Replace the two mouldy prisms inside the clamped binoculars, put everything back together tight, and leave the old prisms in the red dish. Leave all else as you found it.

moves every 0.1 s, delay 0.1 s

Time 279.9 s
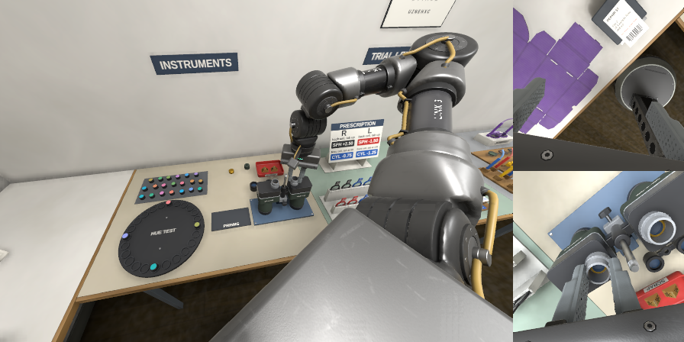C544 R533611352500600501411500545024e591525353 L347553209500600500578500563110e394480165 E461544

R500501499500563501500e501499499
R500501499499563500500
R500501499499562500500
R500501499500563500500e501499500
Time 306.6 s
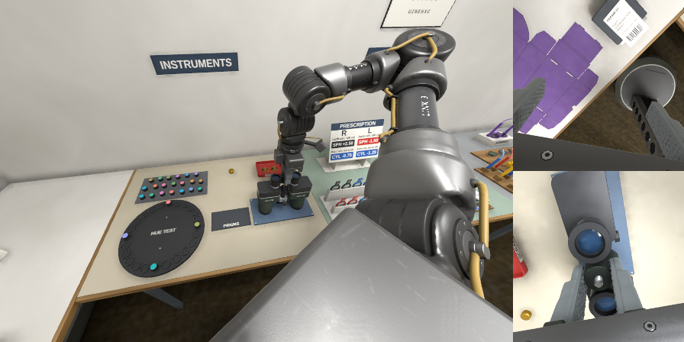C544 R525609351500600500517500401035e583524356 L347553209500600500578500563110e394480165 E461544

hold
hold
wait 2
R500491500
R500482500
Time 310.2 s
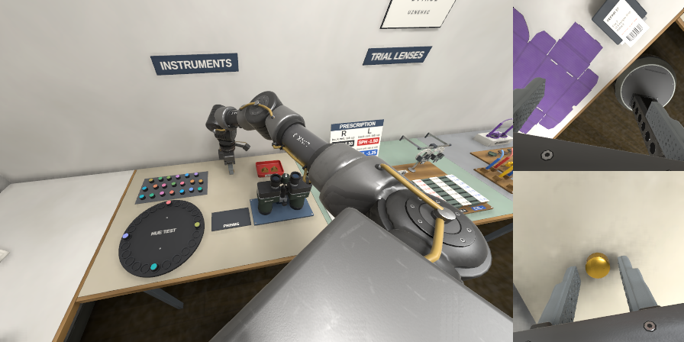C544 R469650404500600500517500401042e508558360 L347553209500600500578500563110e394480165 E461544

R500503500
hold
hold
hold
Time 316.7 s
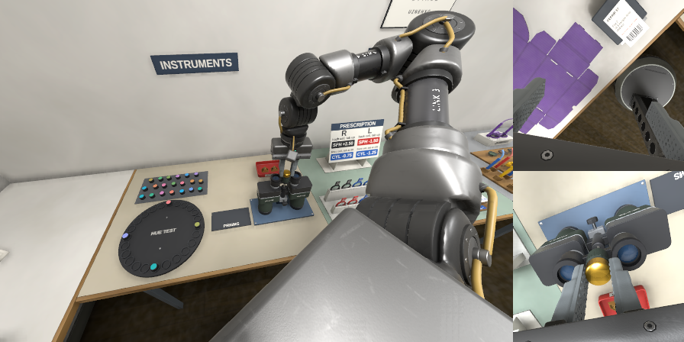C544 R525603351500600500401500516024e584518353 L347553209500600500578500563110e394480165 E461544

R501500500500560500500
R501500500500559499500e499498500
R501500500500560499500
R501500499500560499500e499498500
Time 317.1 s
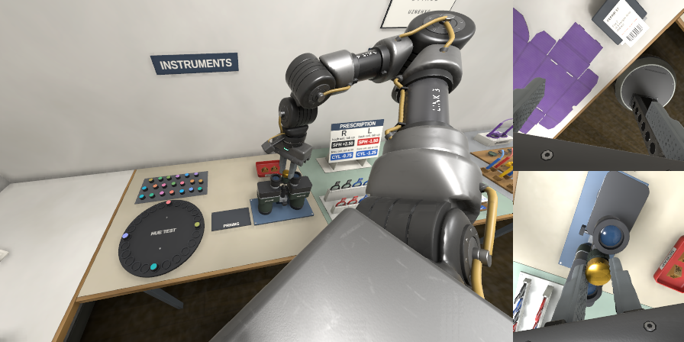C544 R525603351500600500445500584024e584518353 L347553209500600500578500563110e394480165 E461544

R501500499500560500500e500498499
R501500499500560500500
R501500499499559499500e499499500
R501500499499560500500
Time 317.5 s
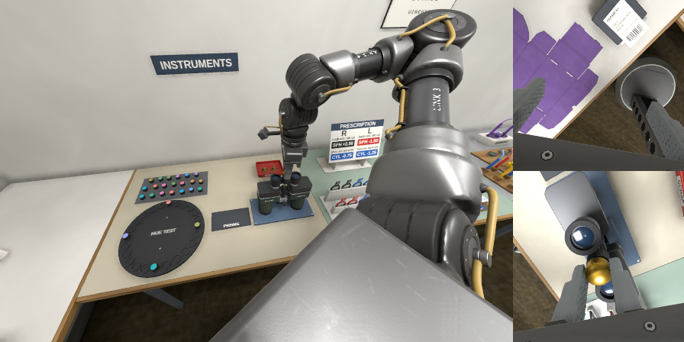C544 R525603351500600500526500597024e584517353 L347553209500600500578500562110e394480165 E461544

R501500499500559500500e499496498
R500500499500555500500
R501500499499537500500
hold
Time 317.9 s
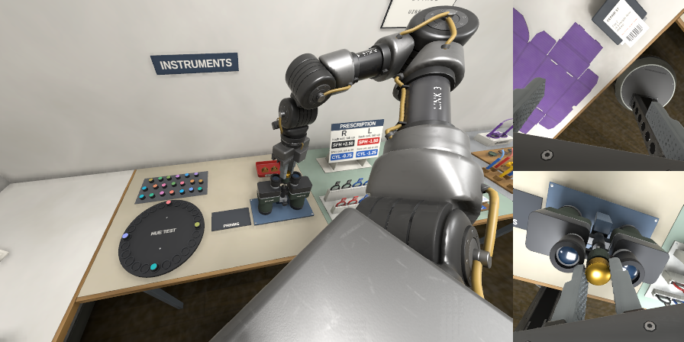C544 R525603351500600500583500556024e584516353 L347553209500600500578500563110e394480165 E461544

R501500500500503500500
hold
hold
R501500500500500500510
R501500500500500500509
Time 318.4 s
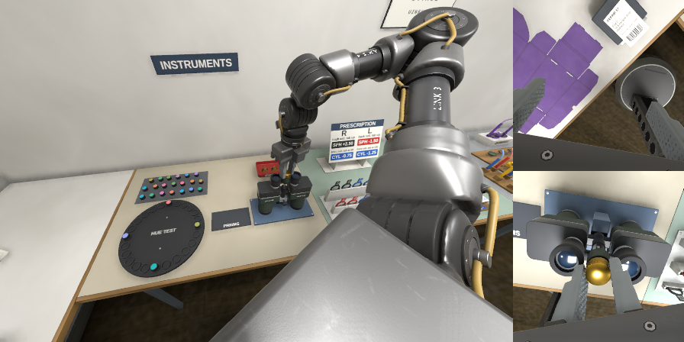C544 R525603351500600500584500554024e584517353 L347553209500600500578500563110e394480165 E461544

hold
hold
hold
hold
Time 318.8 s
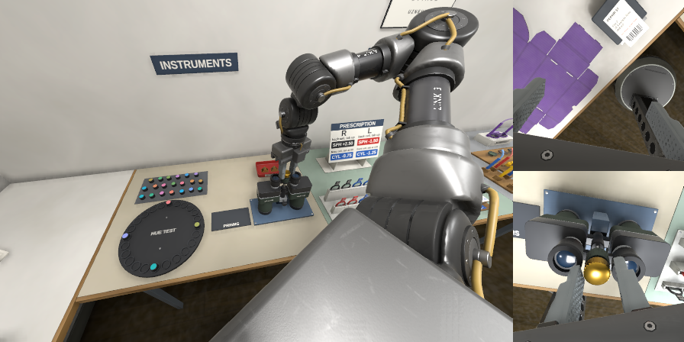C544 R525603351500600500584500554033e584517353 L346553209500600500578500563110e394480165 E461544

R499500500500486500500
R499500500500463500500
R500500500500445500500e499499500
R500500500500437500500
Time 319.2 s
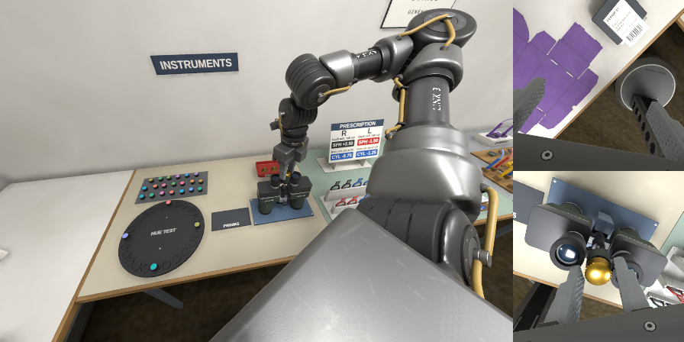C544 R525603351500600500554500584033e584517353 L347553209500600500578500563110e394480165 E461544

R500499500500436500500
R500500500500435500500e500501500
R500500500500436500500
R500500500500436500500e500499500
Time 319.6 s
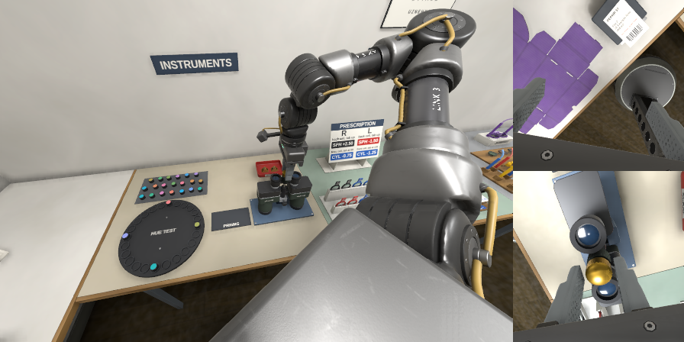C544 R525603351500600500468500595033e584517353 L347553209500600500578500563110e394480165 E461544

R500499500500437501500
R500500500500436501500e501500500
R500500500500436500500
R500500500500435500500
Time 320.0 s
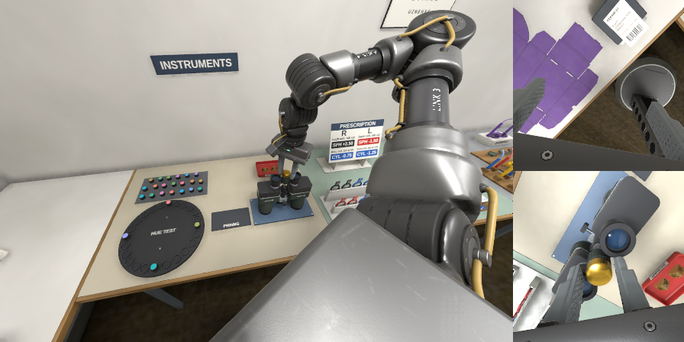C544 R525603351500600500406500535033e584517353 L347553209500600500578500563110e394480165 E461544

R500500500500436500500e500501500
R500500500500436500500
R500499500500437501500e500499499
R500500500500436501500
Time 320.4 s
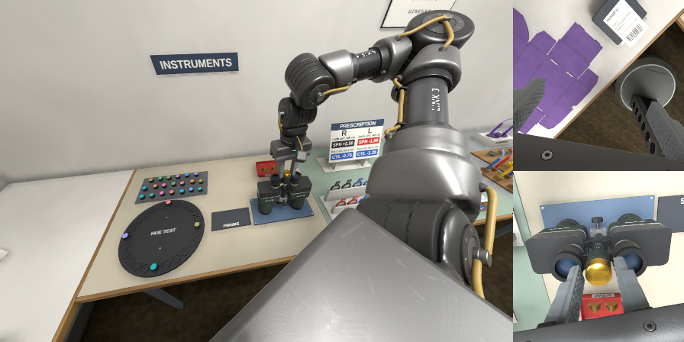C544 R525603351500600499414500449033e584518353 L347553209500600500578500563110e394480165 E461544

R500500500500436501500
R501500500500436500500e500500500
R500500500500436500500
R500499500500436500500
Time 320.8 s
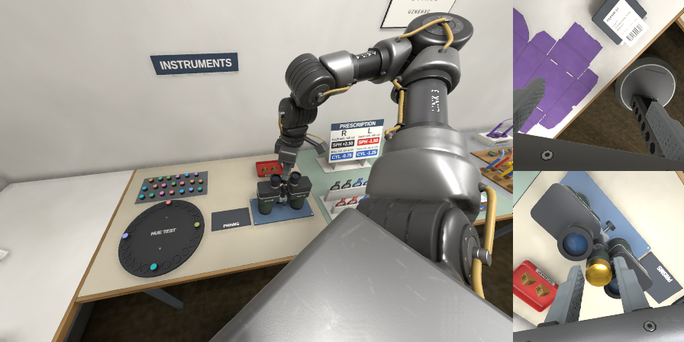C544 R525603351500600500486500401033e584518353 L347553209500600500578500563110e394480165 E461544

R500500500500435501500e501501500
R500500500500436501500
R500500500500437501500
R500500500500436500500e499500500
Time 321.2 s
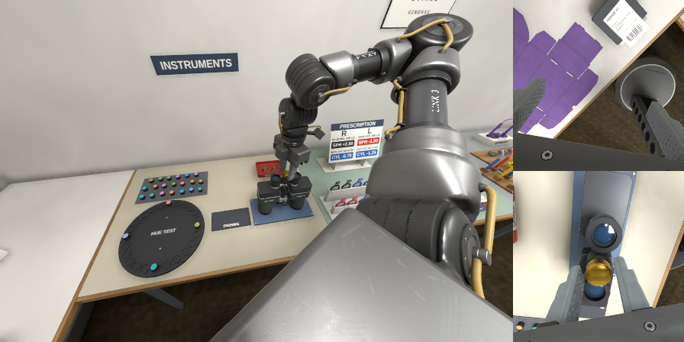C544 R525603351500600500569500428033e584519354 L347553209500600500578500563110e394480165 E461544

R500500500500437500500
R500499500500436500500
R500499499500449500500e500500500
R500500500500471500500
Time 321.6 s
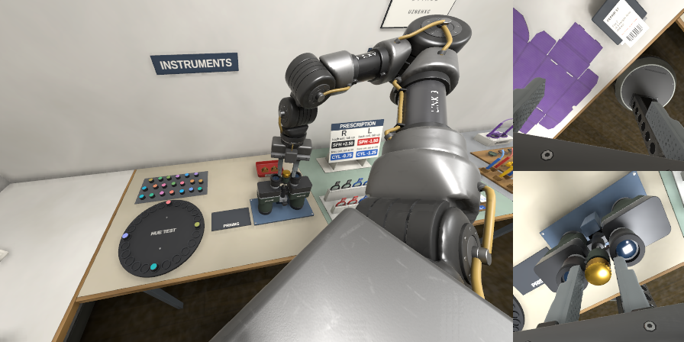C544 R525603351500600500600500503033e584519354 L347553209500600500578500563110e394480165 E461544

R500500500500489500466
R500500500
hold
hold
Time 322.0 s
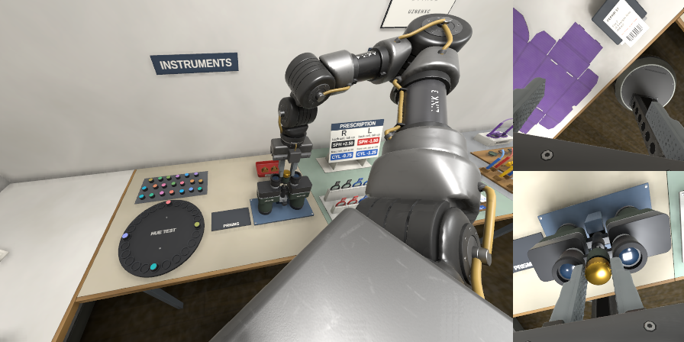C544 R525603351500600500599500513025e584519354 L347553209500600500578500563110e394480165 E461544

hold
hold
R500500500500513500500
R500501500500535500500
R501501500500552500500e500498499
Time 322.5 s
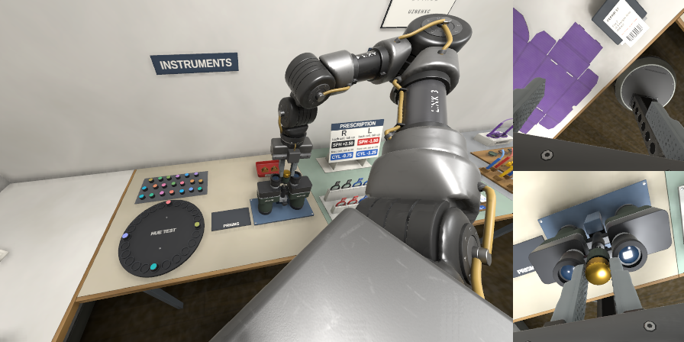C544 R525603351500600500600500492025e584519354 L347553209500600500578500563110e394480165 E461544

R501501500500558500500
R501501500500559499500
R501501500500560499500e499499500
R501501500500560500500
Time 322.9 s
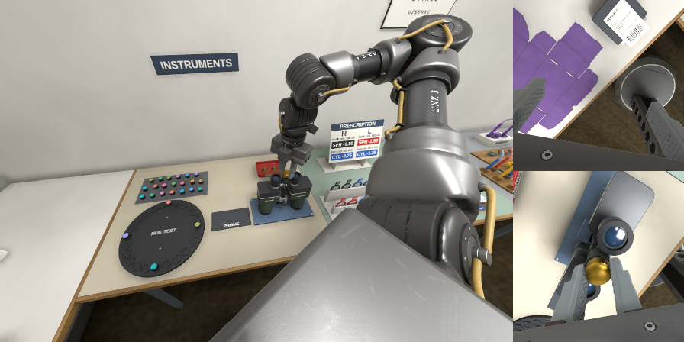C544 R525603351500600500562500421025e584519354 L347553209500600500578500562110e394480165 E461544

R501501500500559500500
R501501500500559499500e499498500
R501501500500559499500
R501501500500559499500
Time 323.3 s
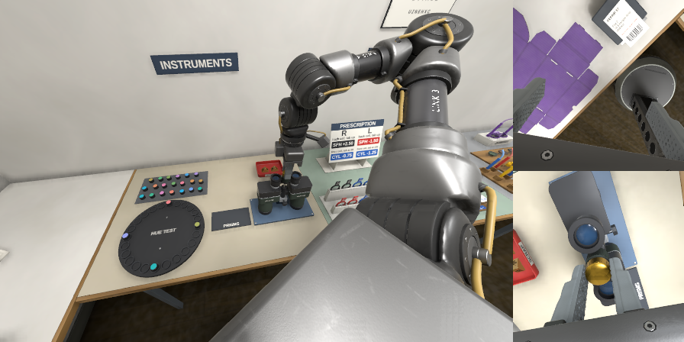C544 R525603351500600500484500401025e584518353 L347553209500600500578500563110e394480165 E461544

R501501500500561500500e500499500
R501501500500560500500
R501501499499559500500
R501501499499559500500e499498499
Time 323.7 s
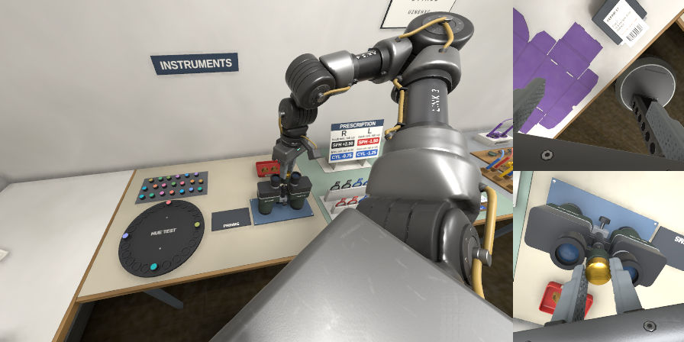C544 R525603351500600500416500446025e584518354 L347553209500600500578500563110e394480165 E461544

R501501499499560500500
R501501499500560500500
R501501499499559500500
R501501499499559500500e499497498
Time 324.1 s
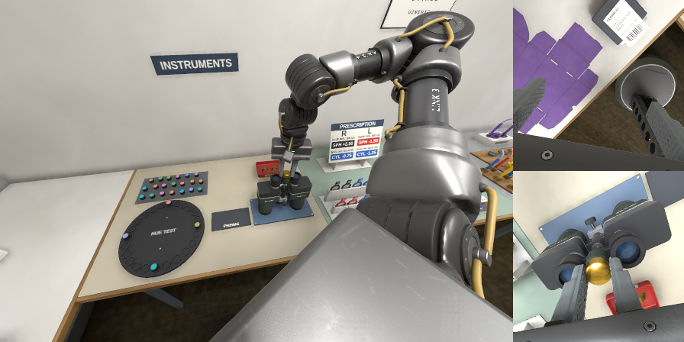C544 R525603351500600500403500525025e584518353 L347553209500600500578500562110e394480165 E461544

R500501499499560500500
R500501499500560499500
R500501499500560499500
R500501499499560500500e500500500
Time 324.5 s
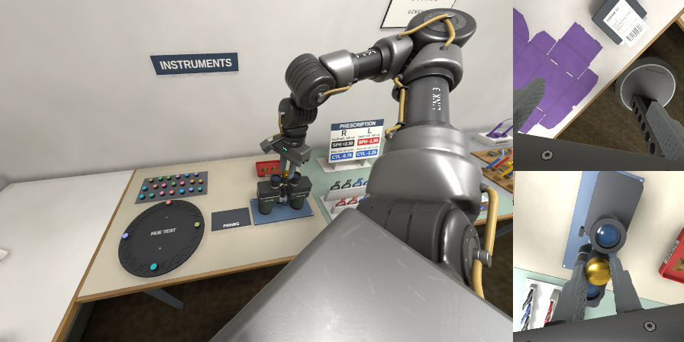C544 R525603351500600501455500589025e583517353 L346553209500600500578500563110e394480165 E461544

R500501499499559500500
R500501500500559500500
R500501500500559500500e500499500
R500501500499559500500
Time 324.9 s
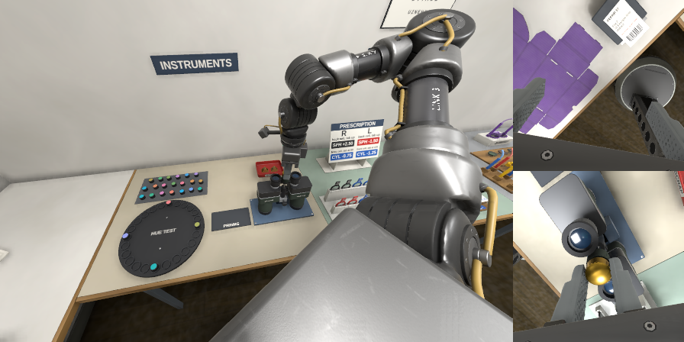C544 R525603351500600500535500594025e584517353 L347553209500600500578500563110e394480165 E461544

R500501500499559500500
R500501500500548500500e500499499
R500501500500525500500
hold
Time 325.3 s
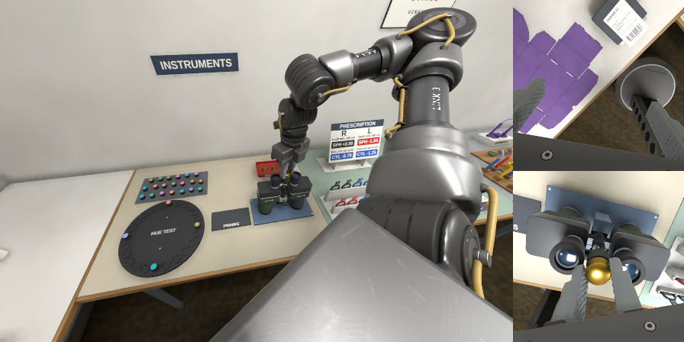C544 R525603351500600500583500555025e583516353 L347553209500600500578500563110e394480165 E461544

hold
R500501500500500500510
R500501500500500500508
hold
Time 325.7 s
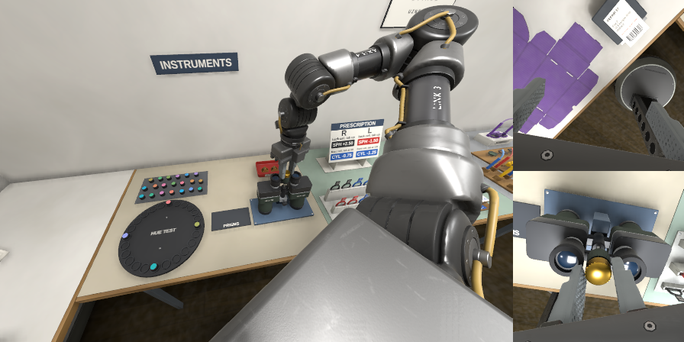C544 R525603351500600500584500554035e583516353 L347553209500600500578500563110e394480165 E461544

hold
R500499500500496500500
R500499500500475500500
R500500500500452500500
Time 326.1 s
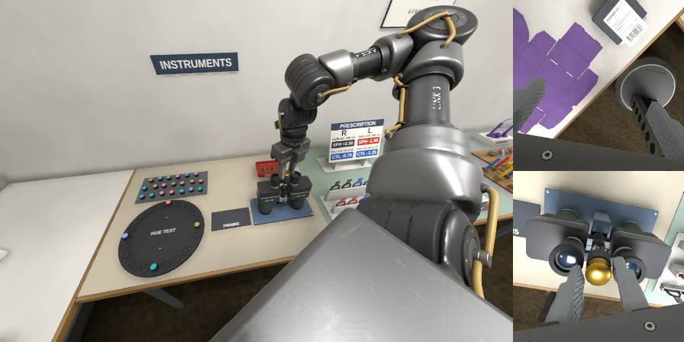C544 R525603351500600500577500564033e583516353 L347553209500600500578500563110e394480165 E461544

R500500500500439500500e501501501
R500500500500436500500
R500500500500436500500e501499500
R500500500500436500500
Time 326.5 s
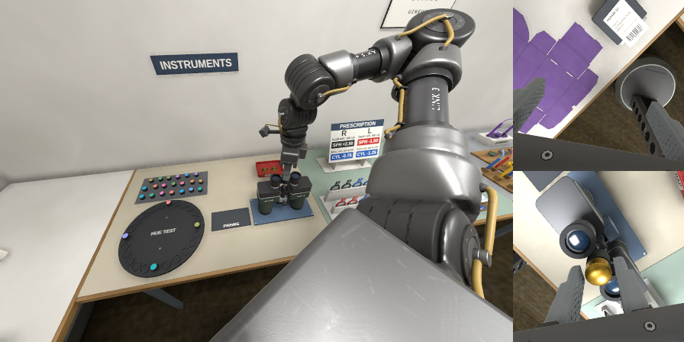C544 R525603351500600500500500600033e583517353 L347553209500600500578500563110e394480165 E461544

R500499500500436500500e501500500
R500500500500436500500
R501500500500437500500e501500500
R501500500500436500500
